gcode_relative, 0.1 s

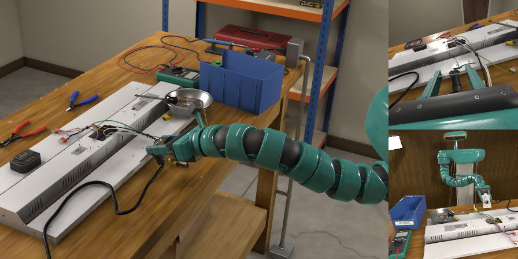R 519 544 92, 72 58 -38, 63 -78 0, 54. Camera -632 849 808, 82 -29 -49, -31 -95 3

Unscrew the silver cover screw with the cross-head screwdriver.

G91 G1 X0.0 Y0.0 Z0.0 A0.0 B0.0 C0.0 S49.9
